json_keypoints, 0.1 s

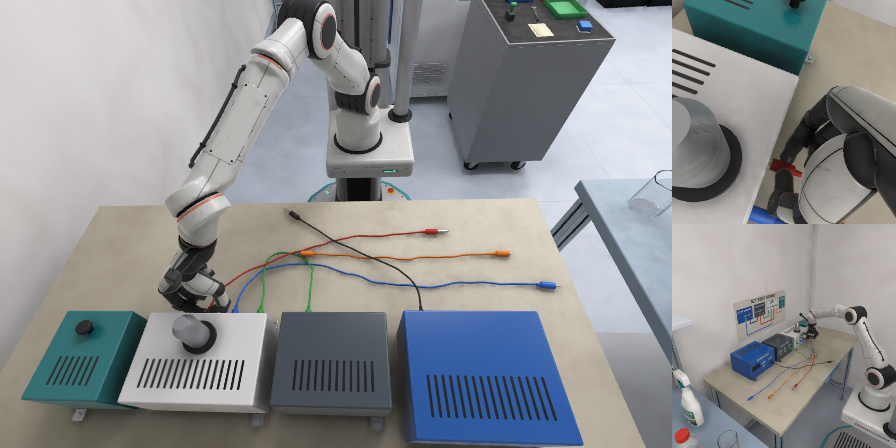R 719 -327 896, 30 28 -91, -5 -95 -31, 0, tips 23 52 154, 26 80 156, 10 64 90, -14 60 80, -31 59 73. Base. Camera 955 -2 1564, -58 -7 -81, -3 100 -6
{"arm": {"points": [682.3, -361.3, 1005.1, 719.2, -317.7, 899.2, 718.3, -336.7, 892.9], "thumb": [23.1, 51.8, 153.6], "index": [25.9, 80.0, 156.1], "middle": [9.6, 64.1, 89.6], "ring": [-14.1, 60.3, 79.9], "little": [-31.5, 59.4, 72.6]}, "base": [0.0, 0.0, 0.000]}

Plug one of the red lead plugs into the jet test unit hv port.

{"arm": {"points": [694.0, -358.7, 1005.2, 731.7, -315.6, 899.2, 730.8, -334.6, 893.1], "thumb": [26.6, 67.8, 146.1], "index": [28.8, 63.6, 147.2], "middle": [9.6, 64.1, 89.5], "ring": [-14.2, 60.5, 79.5], "little": [-30.6, 59.1, 73.4]}}
